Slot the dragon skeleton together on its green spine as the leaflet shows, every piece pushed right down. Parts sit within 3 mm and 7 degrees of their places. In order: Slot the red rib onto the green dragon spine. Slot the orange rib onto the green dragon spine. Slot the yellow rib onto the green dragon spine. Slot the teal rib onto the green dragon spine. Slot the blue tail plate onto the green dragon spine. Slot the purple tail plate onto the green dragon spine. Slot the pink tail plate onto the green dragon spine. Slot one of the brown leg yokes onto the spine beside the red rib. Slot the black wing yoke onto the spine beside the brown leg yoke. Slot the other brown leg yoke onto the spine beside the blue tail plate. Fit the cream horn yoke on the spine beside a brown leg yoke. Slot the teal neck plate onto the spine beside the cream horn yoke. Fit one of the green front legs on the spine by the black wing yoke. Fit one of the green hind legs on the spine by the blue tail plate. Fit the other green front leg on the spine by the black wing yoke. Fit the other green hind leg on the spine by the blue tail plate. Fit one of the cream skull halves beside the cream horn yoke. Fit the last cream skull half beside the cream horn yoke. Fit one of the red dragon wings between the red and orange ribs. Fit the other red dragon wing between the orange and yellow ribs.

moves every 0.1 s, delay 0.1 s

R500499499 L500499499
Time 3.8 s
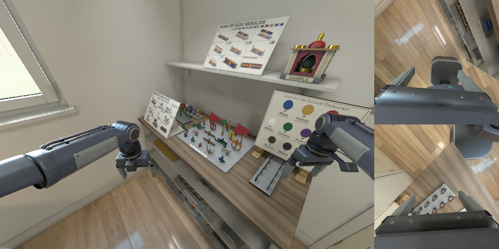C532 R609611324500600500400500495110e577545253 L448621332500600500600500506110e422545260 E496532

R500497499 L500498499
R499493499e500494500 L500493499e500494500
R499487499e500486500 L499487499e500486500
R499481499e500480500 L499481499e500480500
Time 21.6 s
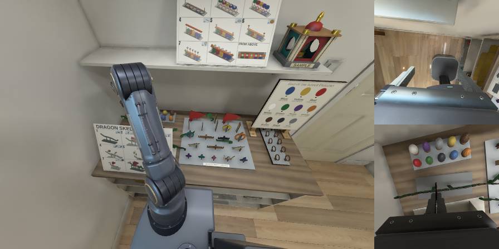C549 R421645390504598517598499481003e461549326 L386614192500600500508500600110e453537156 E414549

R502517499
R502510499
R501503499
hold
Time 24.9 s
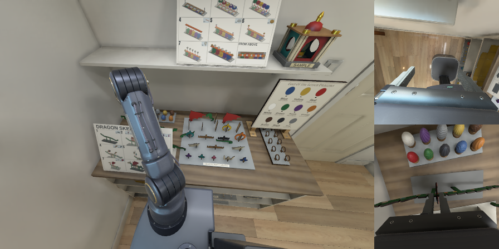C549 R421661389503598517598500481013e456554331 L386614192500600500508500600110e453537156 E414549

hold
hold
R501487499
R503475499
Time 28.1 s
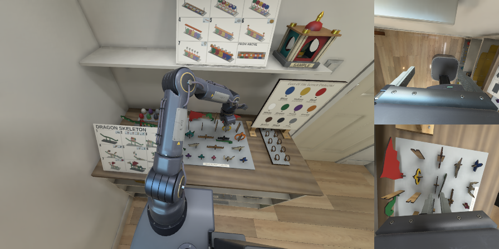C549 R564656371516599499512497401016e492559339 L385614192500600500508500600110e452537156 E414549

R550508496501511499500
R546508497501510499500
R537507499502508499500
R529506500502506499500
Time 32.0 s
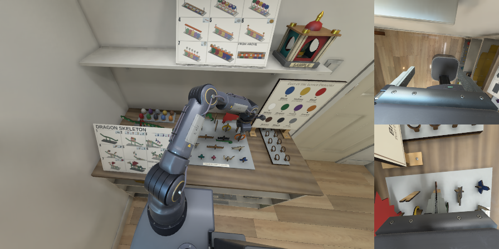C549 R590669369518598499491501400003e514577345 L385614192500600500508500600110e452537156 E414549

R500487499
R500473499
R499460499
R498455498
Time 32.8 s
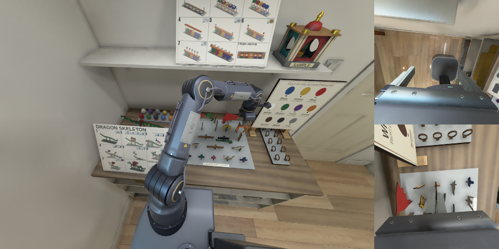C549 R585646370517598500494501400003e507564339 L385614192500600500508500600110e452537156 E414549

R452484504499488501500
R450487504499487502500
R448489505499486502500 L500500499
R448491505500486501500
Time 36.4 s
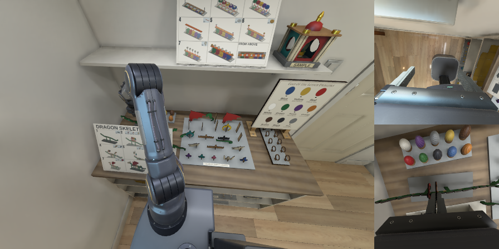C549 R427654389503598517598500481003e468551330 L386614192500600500508500600110e453537156 E414549

hold
hold
hold
R502499499
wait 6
R500500498
R500501498499499500500
R500504498
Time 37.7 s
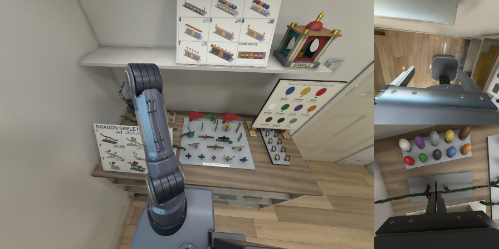C549 R428654389503598517598500481003e468551330 L386614192500600500508500600110e453537156 E414549

R501506499
R501507499
R501508499
R501508499
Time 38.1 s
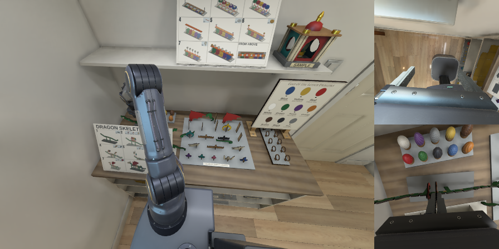C549 R427657388503599516598500482003e467552332 L386614192500600500508500600110e453537156 E414549

R501507499
R501506499
R501504499
hold
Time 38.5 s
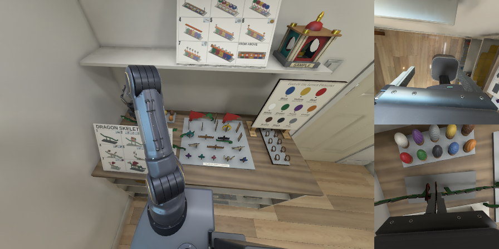C549 R427660388503599516598500482003e466553333 L386614192500600500508500600110e453537156 E414549

hold
hold
R501500499500500500510
hold
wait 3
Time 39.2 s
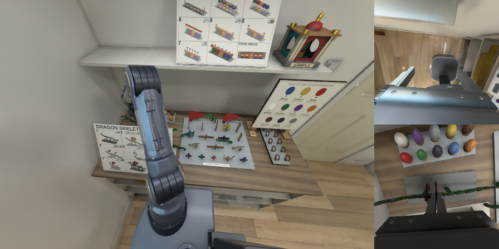C549 R427660388503599517598500482003e466553333 L386614192500600500508500600110e453537156 E414549

hold
hold
hold
R500486499
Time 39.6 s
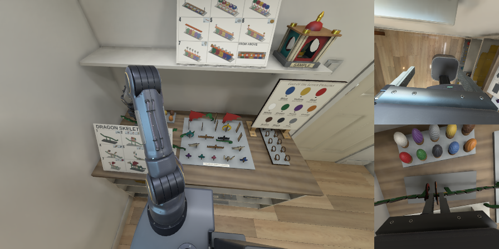C549 R427661388503599517598500482013e466553333 L386614192500600500508500600110e453537156 E414549

R502474499500501500500
R510470498500506501500
R521473498499512501500
R535479499499516501500
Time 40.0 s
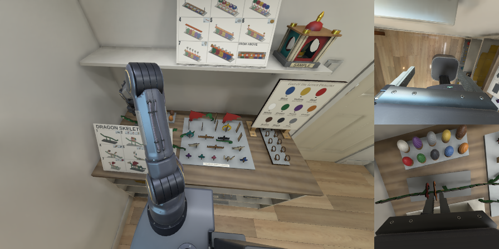C549 R430651388503599516597501475013e469550329 L386614192500600500508500600110e453537156 E414549

R545487499499517501503
R552493500499516501500
R554497500499515501500
R553500500499514501500
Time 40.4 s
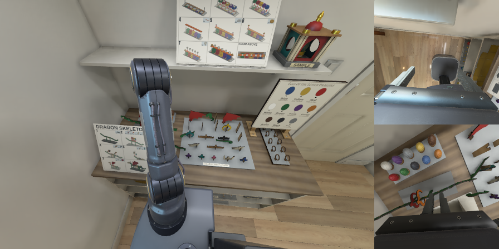C549 R450646388506599513588501453016e475544323 L386614192500600500508500600110e453537156 E414549

R554502501499514500500
R553503501499514500500
R552503501499514500500
R554503501499513499500
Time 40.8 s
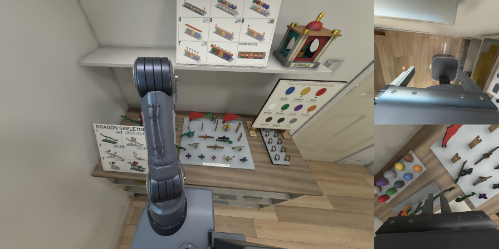C549 R470647388507599511578501437016e479543320 L385614192500600500508500600110e453537156 E414549

R553504501499513499500
R552504500500514500500
R554503500500514500500
R554503501500514499500
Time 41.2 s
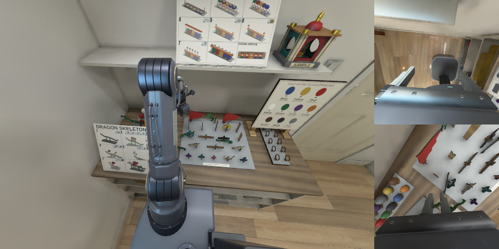C549 R496649389510599508560500420016e481544322 L385614192500600500508500600110e453537156 E414549

R553504501500513499500
R554504500500514499500
R553504500500514499500
R553504500501514499500
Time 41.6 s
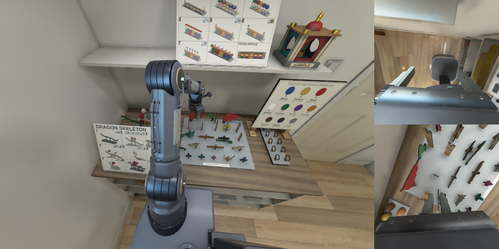C549 R519651389512599505542499409016e484547327 L385614192500600500508500600110e453537156 E414549

R553504500501514500500
R553505500501514500500
R553506500501514499500
R553507499501515498500
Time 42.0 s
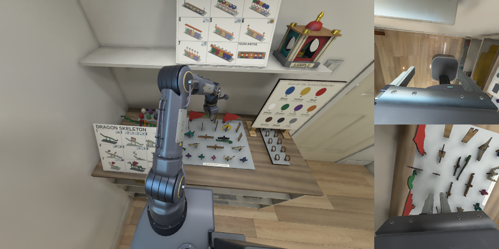C549 R539653389513599503525500403016e491554335 L385614192500600500508500600110e452537156 E414549

R551508500501515498500
R548511500501514499500
R542515501500513499500
R533516501500510498500
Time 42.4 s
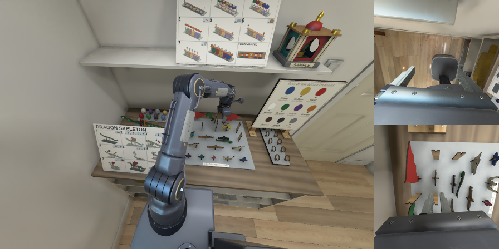C549 R561657389515599501503501400016e501564342 L385614192500600500508500600110e452537156 E414549

R524515501500507498500
R514512500500504499500
R504508499
R500504499
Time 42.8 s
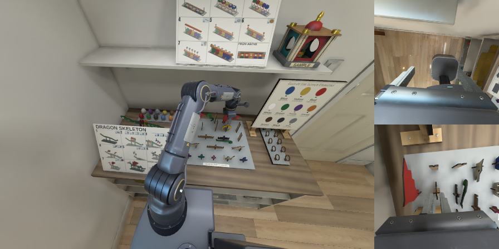C549 R572664390517599498491500400016e507573346 L385614192500600500508500600110e452537156 E414549

hold
hold
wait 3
R499499499
hold
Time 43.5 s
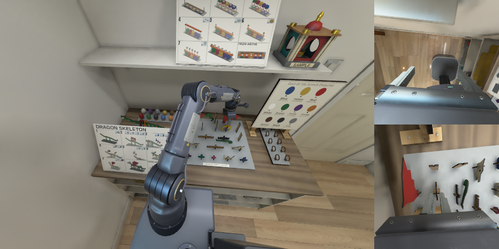C549 R572665390517599499491500400016e508574346 L385614192500600500508500600110e452537156 E414549

hold
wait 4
R500510499
R500520500500501499500
R500517500
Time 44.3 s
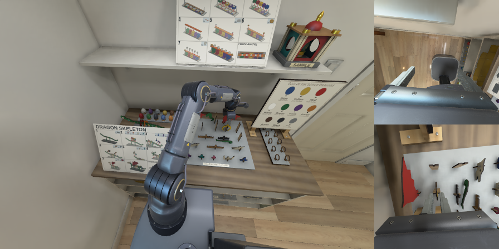C549 R572667390517599499491500400016e508574347 L385614192500600500508500600110e452537156 E414549

R500508499
hold
hold
hold
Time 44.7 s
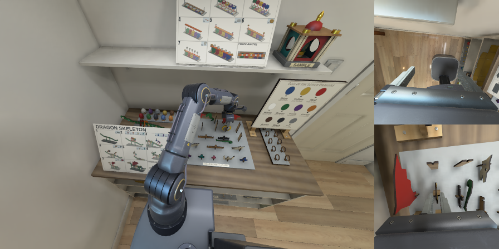C549 R572672390518598498490500400016e508577348 L385614192500600500508500600110e452537156 E414549

R500499500500500500484
hold
hold
hold
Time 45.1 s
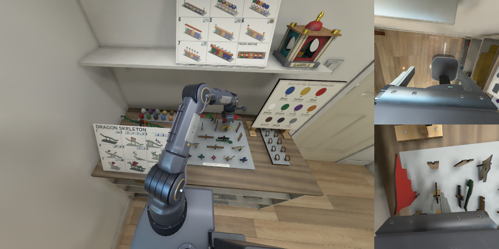C549 R572672390518598498491500400016e508577348 L385614192500600500508500600110e452537156 E414549

R500499499
hold
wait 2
R500486499
R500472499
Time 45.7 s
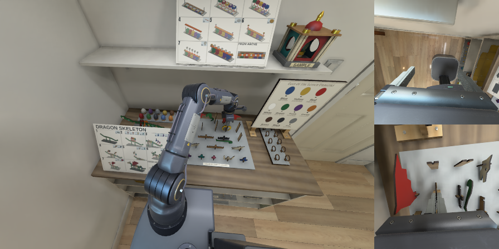C549 R572672390518598498491500400003e508577348 L385614192500600500508500600110e452537156 E414549

R500463498
R497461496501498500500
R486461491501495500500
R473466485501492499500
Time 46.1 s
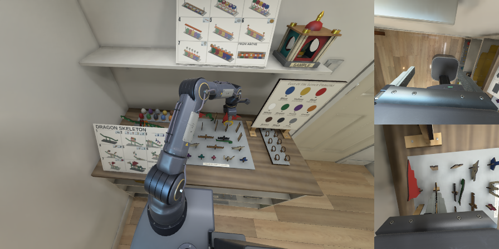C549 R571656389518598500493501400003e506569344 L385614192500600500508500600110e452537156 E414549

R461475482500489500500
R454483483499487501500
R451490488499487501500
R447493492499486501500
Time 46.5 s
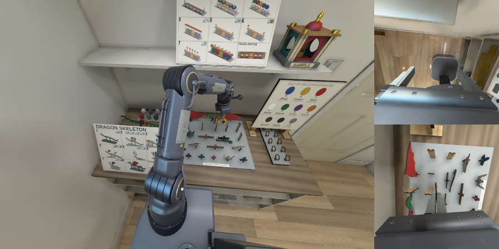C549 R556647384518598503507501400003e495554334 L385614192500600500508500600110e452537156 E414549

R446495494499486502500
R446496496499486502500
R447497498500485502500
R447497499500485502500
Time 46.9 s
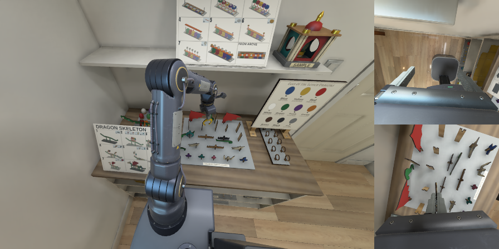C549 R530644381515599506531501405003e486545324 L385614192500600500508500600110e453537156 E414549

R445496499500485501500
R446496499500485501500
R447497500500485502500
R447497501500485501500
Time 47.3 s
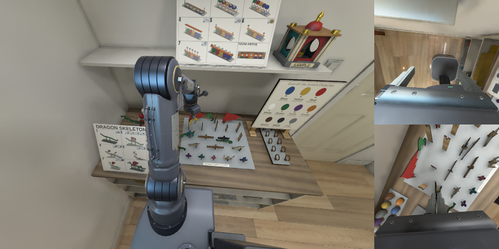C549 R506643381512599509552501415003e483540315 L385614192500600500508500600110e453537156 E414549

R446497501500484501500
R445497502501484501500
R447497502501484501500
R446497503501483501500
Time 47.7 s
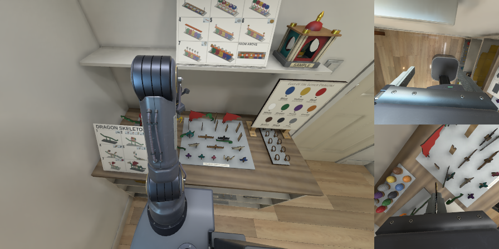C549 R483642383509599512571503429003e482539312 L385614192500600500508500600110e453537156 E414549

R446498504501482501500
R446498504501482501500
R448498504502483500500
R448499504502482499500
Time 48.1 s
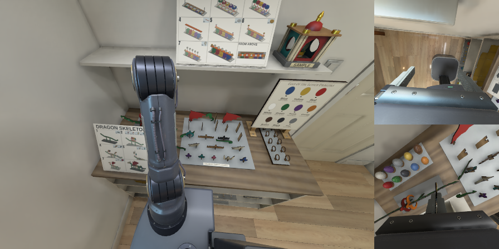C549 R462641384505599515585504448003e480540314 L385614192500600500508500600110e453537156 E414549

R451502504501482499500
R456504502501483499500e492510518
R466507501501486498500
R476511500500490498500
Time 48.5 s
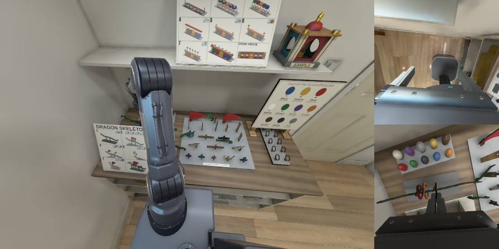C549 R438643386503598518597502475003e477543321 L385614192500600500508500600110e453537156 E414549

R488518499500495499500
R498522499500498500500
R502519499
R502512499
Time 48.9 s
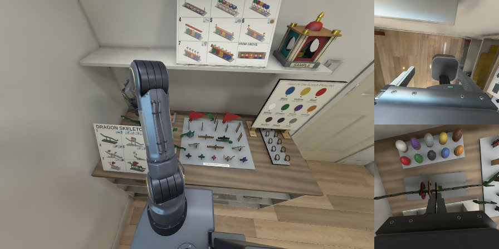C549 R433650386503598518598500482003e473547327 L386614192500600500508500600110e453537156 E414549

hold
hold
R501499499
hold
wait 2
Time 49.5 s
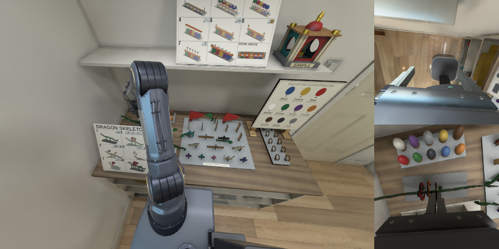C549 R434654386503598518598500482003e472548328 L386614192500600500508500600110e453537156 E414549

hold
R502499499
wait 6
R500501500
R500503501500501500500
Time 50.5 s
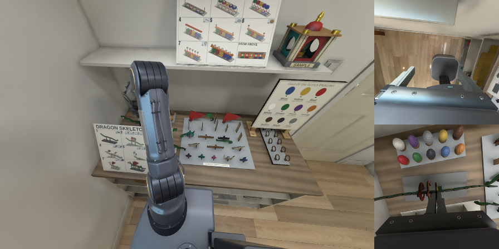C549 R434654386503598518598500482003e473548328 L385614192500600500508500600110e453537156 E414549

R500505501
R501506500500500500500
R501507500
R501508500
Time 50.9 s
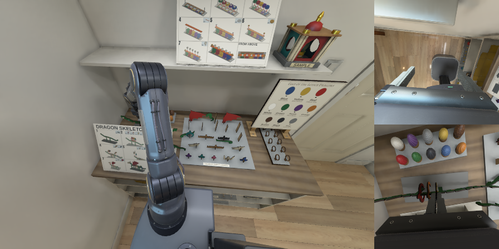C549 R433656387503598517598500481003e472550330 L385614192500600500508500600110e453537156 E414549

R501508499
R501507499
R501508499
R501506499
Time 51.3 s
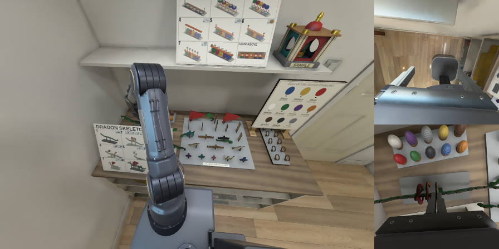C549 R434660387503598517598500481003e471551332 L385614192500600500508500600110e453537156 E414549

hold
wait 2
R501500499500500500510
hold
hold
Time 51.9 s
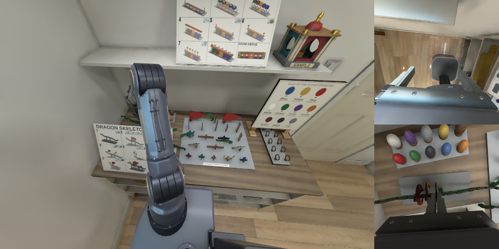C549 R434661387503598518598500481003e470551332 L385614192500600500508500600110e453537156 E414549

hold
hold
hold
hold
R500487499
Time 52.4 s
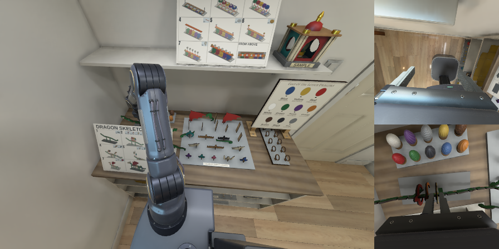C549 R434661387503598518598500481013e470551332 L386614192500600500508500600110e453537156 E414549

R501475499500501500500
R503470499499506500500
R506472498499512501500
R511477497499516501500
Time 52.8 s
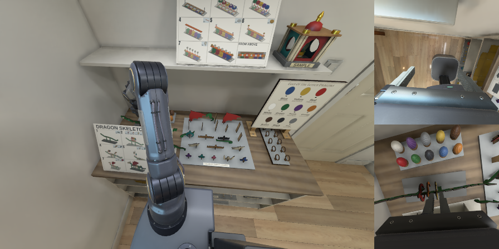C549 R434651387504599516597500475013e472548328 L386614192500600500508500600110e453537156 E414549

R516484496498517500503
R520490495498517500500
R525495494499517500500
R530500493499517499500
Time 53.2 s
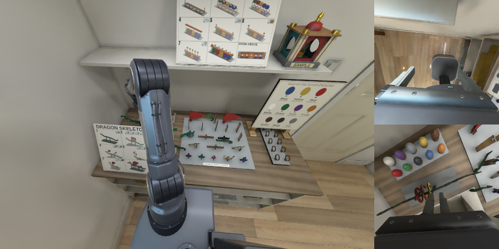C549 R441645385507599513587500451013e475545324 L385614192500600500508500600110e453537156 E414549

R532504493499517499500
R532506493499517500500
R533506494500517500500
R534507494500517500500
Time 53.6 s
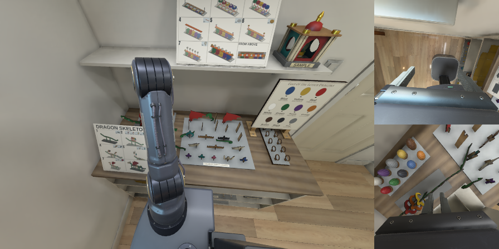C549 R455647382511599509572498430016e477543321 L385614192500600500508500600110e453537156 E414549

R535508495500517500500
R534508496500517500500
R535508496500518499500
R535509496500517500500
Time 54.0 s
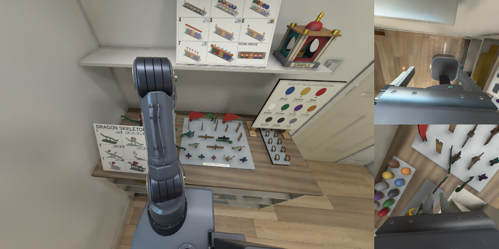C549 R470651380513599506551498414016e479542320 L385614192500600500508500600110e453537156 E414549

R535510496500517500500
R536510496500517500500
R534510496501517499500
R535512496501517499500
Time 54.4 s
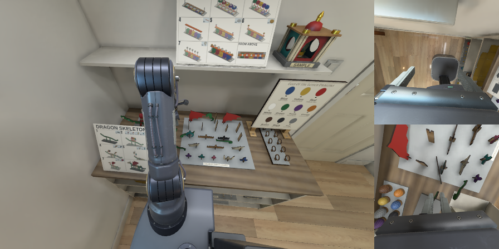C549 R485656379514599502527499404016e480543321 L385614192500600500508500600110e453537156 E414549

R534513496501517499500
R532514496500516499500
R527513496500514499500
R523511497501512499500
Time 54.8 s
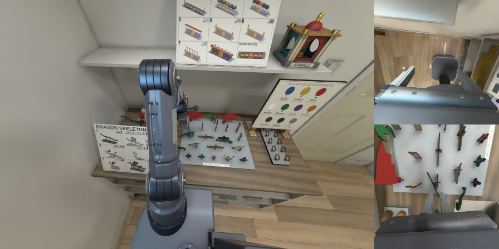C549 R497661378516599500505499400016e480546325 L385614192500600500508500600110e453537156 E414549

R518510498501509499500
R510509498
R503508499
R500504499
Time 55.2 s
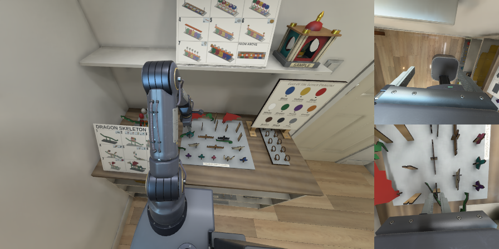C549 R504666377517599498491500400016e481548329 L385614192500600500508500600110e453537156 E414549

hold
hold
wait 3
R501511499500501499500
R501521499
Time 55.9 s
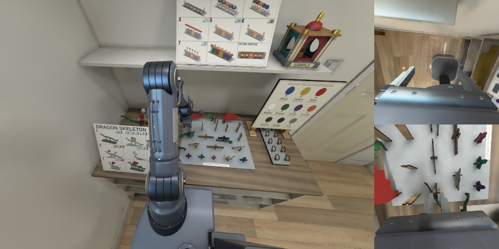C549 R504667377517599498492500400016e481549330 L385614192500600500508500600110e453537156 E414549

R500517500
R500507500
R501502499
hold
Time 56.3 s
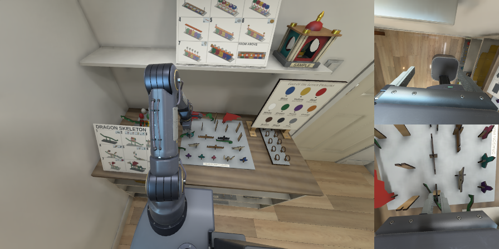C549 R504674377518598498491500400016e480553334 L385614192500600500508500600110e453537156 E414549

hold
R500499499501500500484
hold
hold
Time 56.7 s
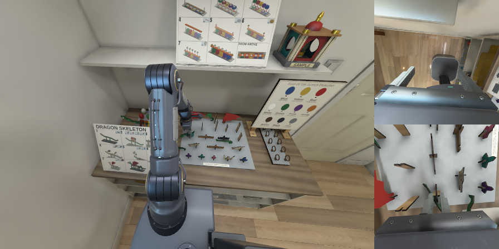C549 R504674377518598498491500400016e480553334 L385614192500600500508500600110e453537156 E414549

hold
hold
hold
hold
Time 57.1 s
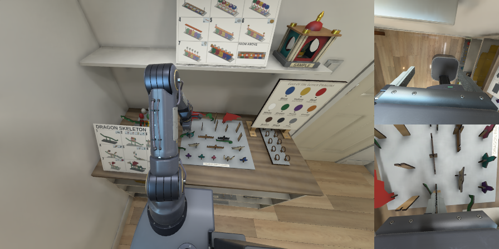C549 R504674377518598499491500400003e480553334 L385614192500600500508500600110e453537156 E414549

hold
R501487499
R501474499500499500500
R500463500500497501500
R498458501500494501500
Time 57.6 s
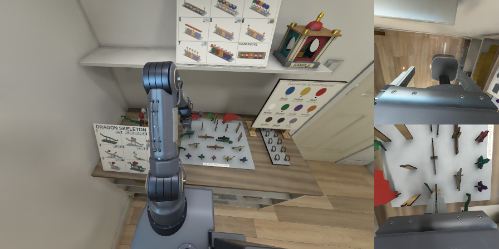C549 R504667377518598499492500400003e481550331 L385614192500600500508500600110e453537156 E414549

R493461501500490501500
R486467502500485502500
R480474503499483502500
R475481503499483502500
